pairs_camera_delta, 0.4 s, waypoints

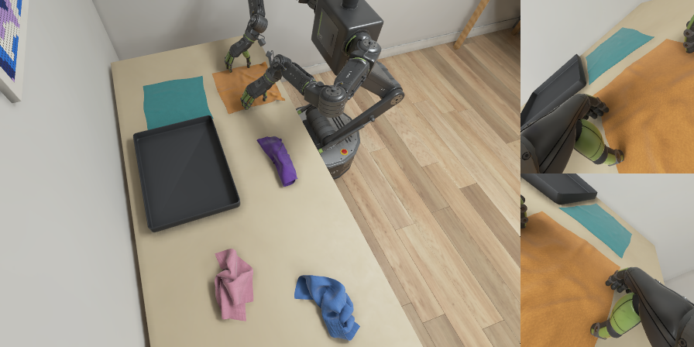R -101 -517 1532, 0 56 83, -95 27 -18, 76, tips 15 2 124, 21 92 125, 4 92 126, -13 93 122, -27 94 107. L -25 -326 1416, -4 50 87, 95 -24 18, 76, tips 15 -1 124, 21 -92 126, 4 -92 125, -13 -93 122, -27 -95 107. Base. Camera 1835, 0 -52 -85

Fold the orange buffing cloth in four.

R: position x=+1 y=+3 z=+5 rotation rx=-0.1 ry=+0.0 rz=+0.0 grip=-1 thumb thumb_x=+0 thumb_y=+0 thumb_z=+0 index index_x=-1 index_y=+0 index_z=+0 middle middle_x=+0 middle_y=+0 middle_z=-1 ring ring_x=+0 ring_y=+0 ring_z=+0 little little_x=+0 little_y=+0 little_z=+0 | L: position x=+0 y=+3 z=+5 rotation rx=+0.0 ry=-0.1 rz=+0.1 thumb thumb_x=+0 thumb_y=+0 thumb_z=+0 index index_x=+0 index_y=+0 index_z=+0 middle middle_x=+0 middle_y=+0 middle_z=+0 ring ring_x=+0 ring_y=+0 ring_z=+0 little little_x=+0 little_y=+0 little_z=+0 | base forward=+0 left=+0 turn_left=+0.0
